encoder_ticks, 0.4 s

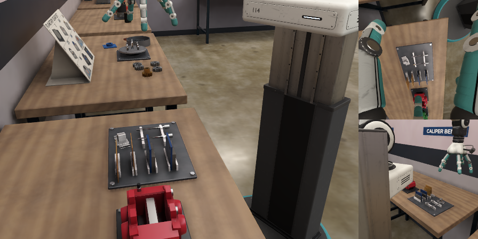R joints 34 15 119 0 47 -124, 432 -253 322, 0 0 -100, 0 100 0, 158, tips 0 -90 147, 113 -37 129, 53 73 147, -53 73 147, -113 -37 129. Torso joints 913. Base. Camera 983 598 499, -55 -70 -45, -78 63 -1
2438,2215,3397,2048,2580,634,158,0,-90,147,113,-37,129,53,73,147,-53,73,147,-113,-37,129,913,0,0,2048

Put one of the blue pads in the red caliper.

2440,2215,3398,2048,2580,632,158,0,-90,147,113,-37,129,53,73,147,-53,73,147,-113,-37,129,913,16,42,2172
